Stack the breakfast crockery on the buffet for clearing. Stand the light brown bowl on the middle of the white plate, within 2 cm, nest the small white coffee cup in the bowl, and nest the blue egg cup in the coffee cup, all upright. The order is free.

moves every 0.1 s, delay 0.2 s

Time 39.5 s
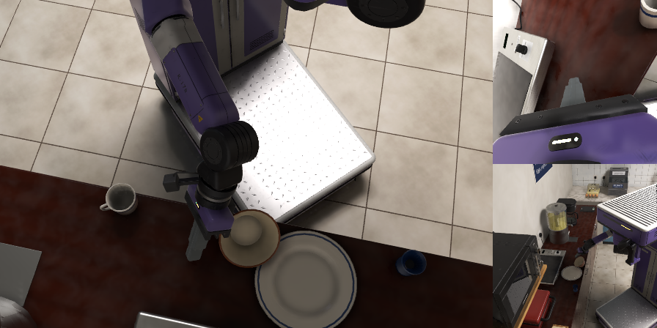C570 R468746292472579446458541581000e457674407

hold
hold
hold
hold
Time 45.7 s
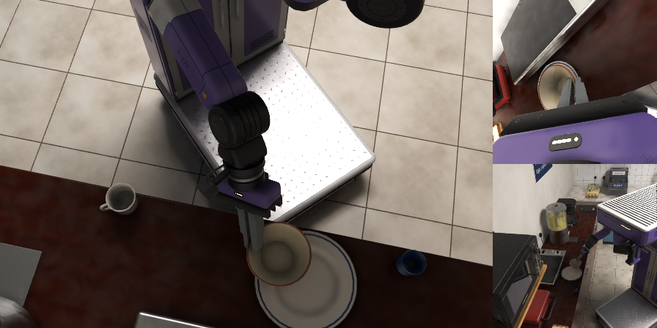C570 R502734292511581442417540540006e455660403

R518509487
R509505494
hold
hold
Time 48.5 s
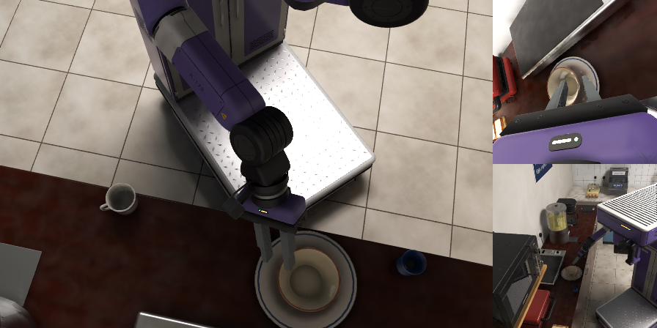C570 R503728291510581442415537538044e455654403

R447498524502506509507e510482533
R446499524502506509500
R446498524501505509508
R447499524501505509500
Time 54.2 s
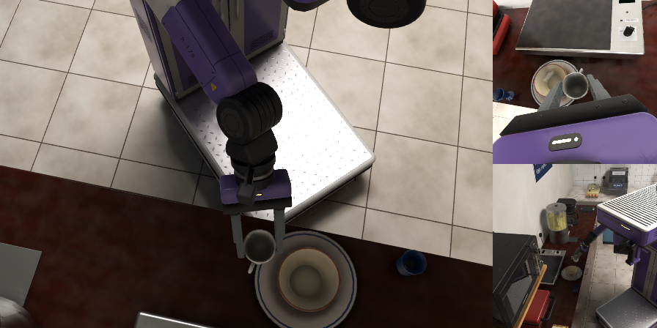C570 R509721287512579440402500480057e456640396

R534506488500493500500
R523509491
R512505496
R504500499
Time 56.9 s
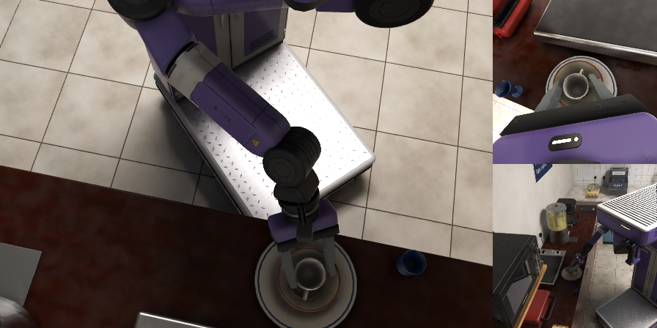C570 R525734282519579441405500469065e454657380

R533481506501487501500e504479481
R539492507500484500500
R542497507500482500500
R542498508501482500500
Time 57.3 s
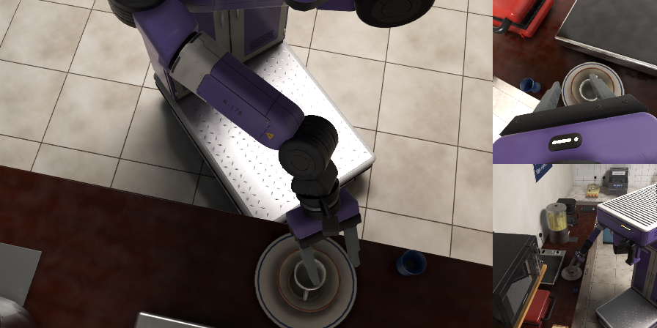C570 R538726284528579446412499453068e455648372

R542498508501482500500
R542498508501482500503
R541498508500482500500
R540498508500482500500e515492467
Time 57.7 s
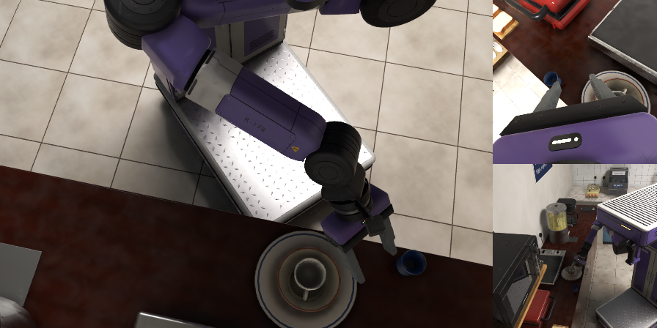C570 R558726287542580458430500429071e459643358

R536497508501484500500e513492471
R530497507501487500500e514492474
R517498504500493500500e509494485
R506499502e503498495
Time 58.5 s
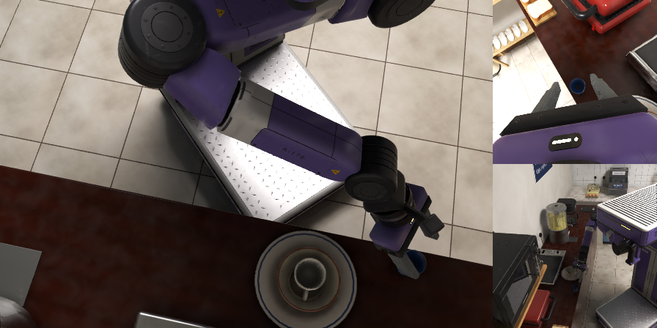C570 R573726291550580468447500415071e466639344

R506529497
R506529497
R505523498
R503516499
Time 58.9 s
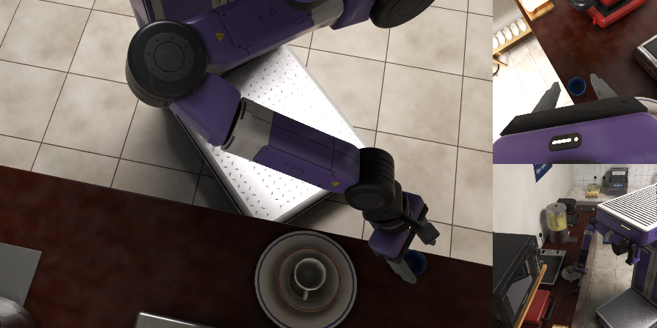C570 R576739289551580469447500415071e467652340

R501508500
hold
hold
R501498501500500500460
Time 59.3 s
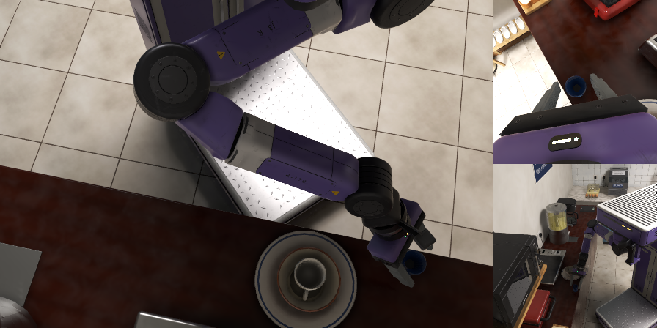C570 R576742289550580468447500415071e467657338

R501499501500500500460e499503501
R500499500500500500460e499501501
R500499500500500500460
R500498501500500500460
R500498501500500500490
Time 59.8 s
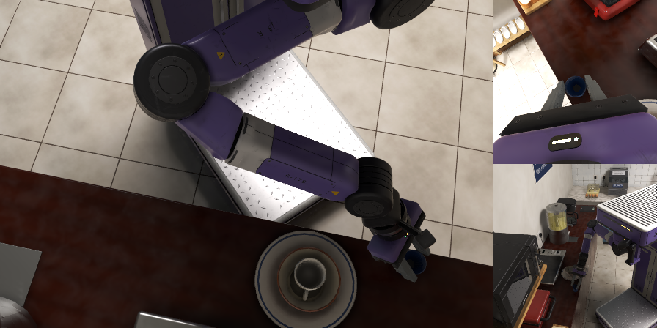C570 R576742289551580469447500415047e467657338

R500499500500500500490
R501499500500500500490
hold
hold
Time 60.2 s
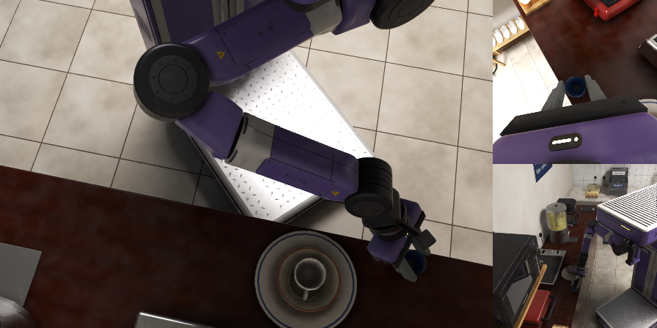C570 R576742289551580469447500415047e467657338

R500499501
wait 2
R500487499500503500500
R498474497500507500500
R494464495500510501500e496483507
R487458492500513500500
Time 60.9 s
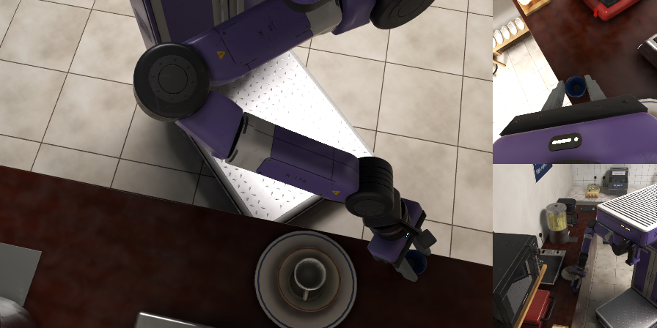C570 R576737288549580466443500418047e467654339

R475460492500514500500
R462468493500515500500
R453479494499515500500
R449490494499515500500
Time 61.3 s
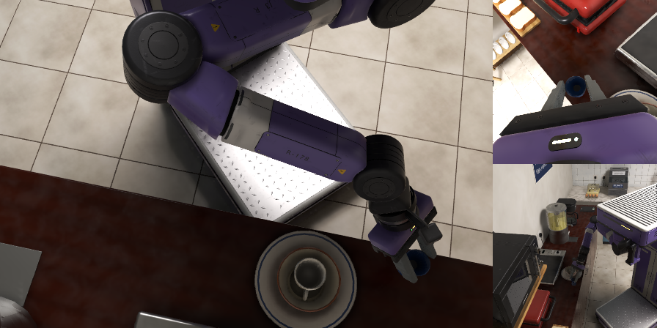C570 R567722285542581458429500429047e463643349

R447496495500515500500
R446499496500515500500
R449501497500515500500
R454502499500514500500
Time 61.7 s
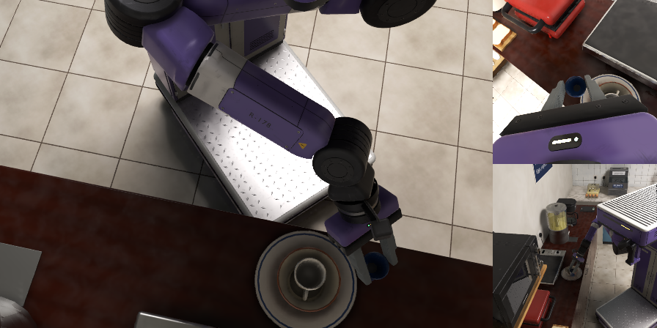C570 R545718282532580450415500447047e458639368

R464506500500509501500
R475509500
R487506500
hold
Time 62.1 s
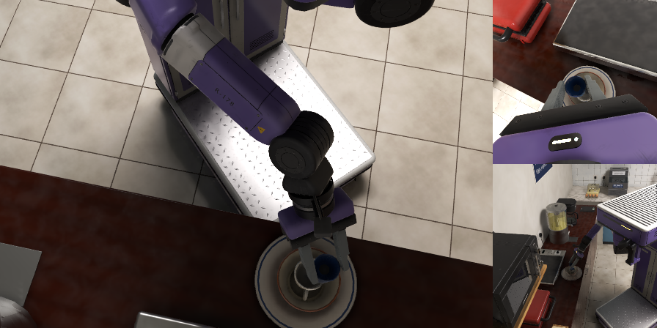C570 R527721282523580445408500462047e456640379

hold
hold
hold
hold
hold
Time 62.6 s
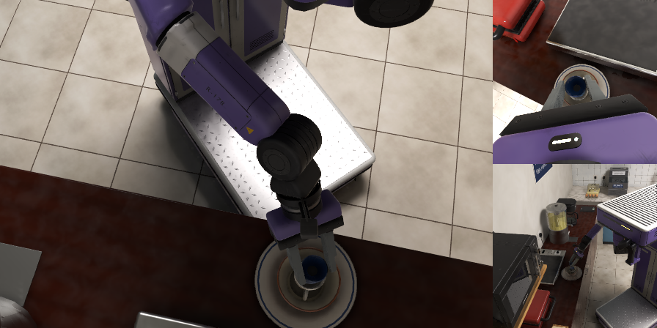C570 R525722281522580445408500462047e456640380

hold
R502508500
R502516500
R501520500
R500520501
R500517501
R500513501
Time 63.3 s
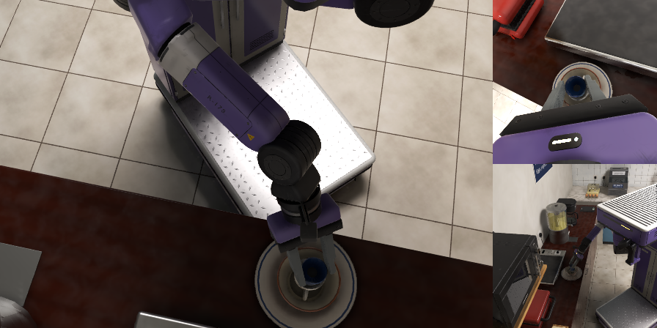C570 R525730281523580445408500462047e454649378

R501510501e499514500
R501507501
hold
R500500500
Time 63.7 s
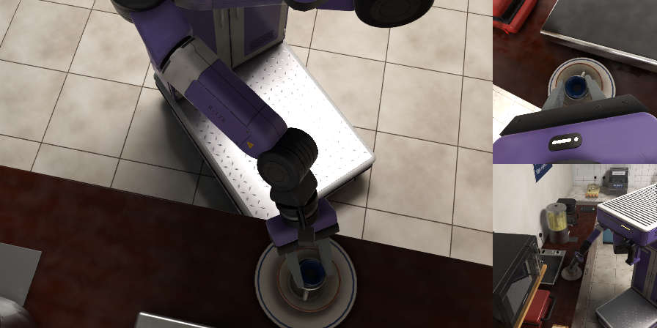C570 R525735281523580445408500462047e454655378

hold
hold
R500500501500500500511
hold
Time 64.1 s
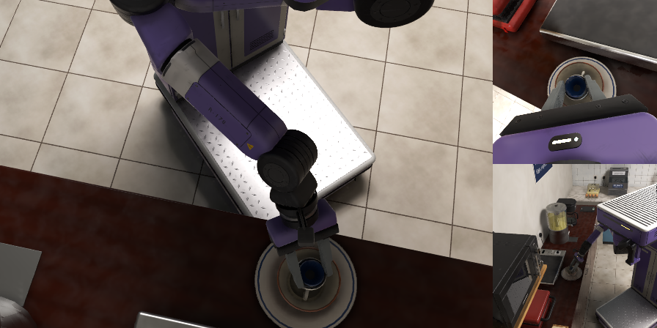C570 R525735281523580445408500462047e454655378

hold
R501499500
R501497500
R500488501
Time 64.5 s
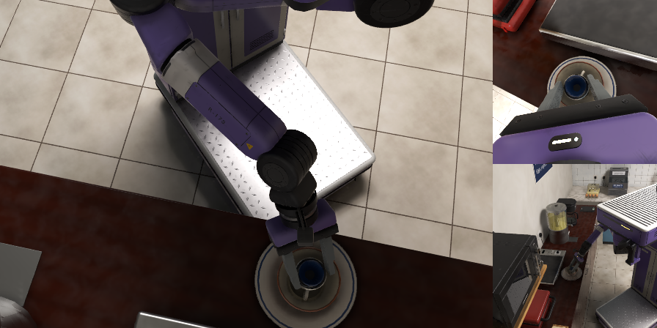C570 R525736281523580445408500462058e454655378

R500477502501500501517
R498466506
R497462509501500500500e505461513
R498474507501500500500e502484512
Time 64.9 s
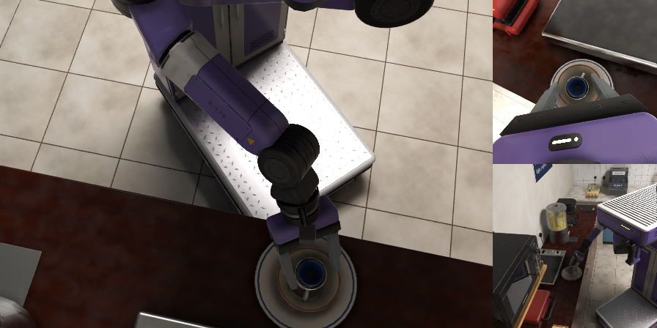C570 R525727282522581446408499462075e455645379

Re498509506
R500499500e496521505
R499496502500500500522e497517507
R497482508e502495512
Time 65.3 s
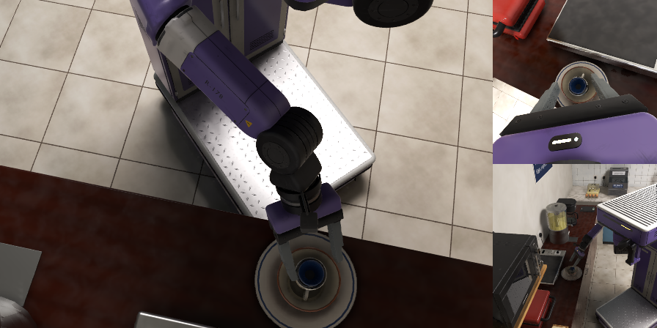C570 R524720284522582447408500462075e455644383

R496470513501500501534e504474518
R496469513e506471518
R497476511
R498487506
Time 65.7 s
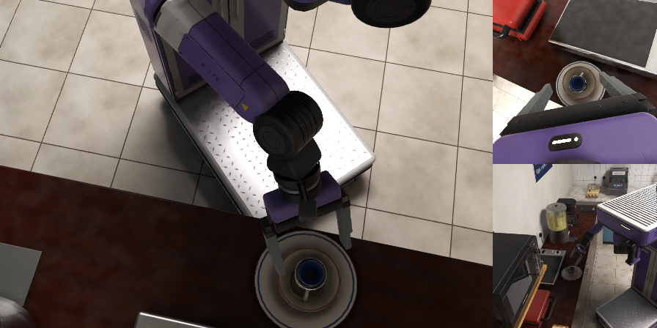C570 R522711289521582447408499462110e456637390

hold
hold
hold
hold
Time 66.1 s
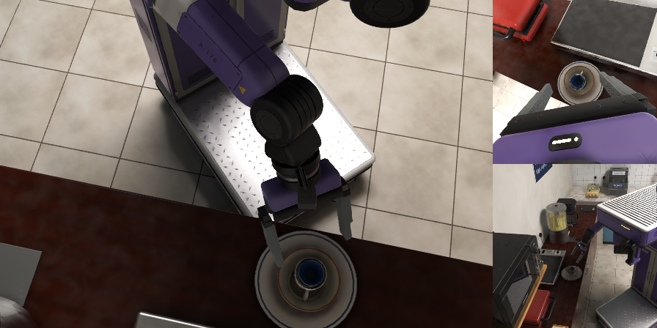C570 R522708290521582447408499462110e457635393

R500499500
R499499500
hold
hold
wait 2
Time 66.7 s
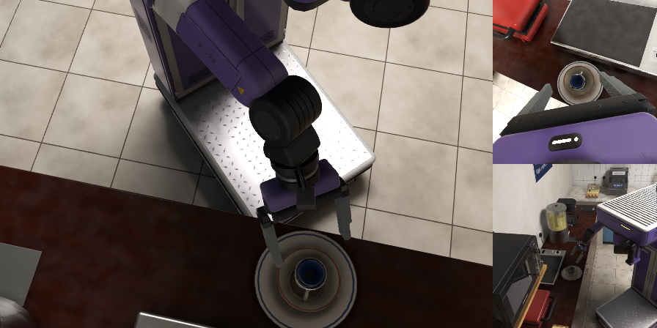C570 R521708290521582447408499462110e457635393

hold
hold
hold
hold
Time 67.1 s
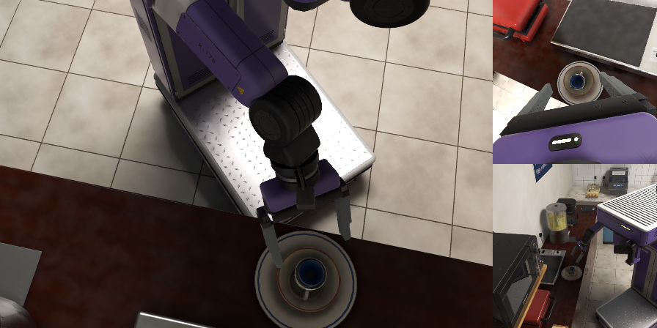C570 R521708290521582447408499462110e457635393

hold
hold
hold
hold
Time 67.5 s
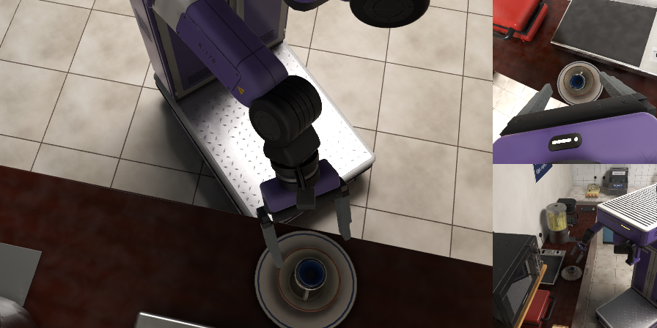C570 R521708290521582447408499462110e457635393

done
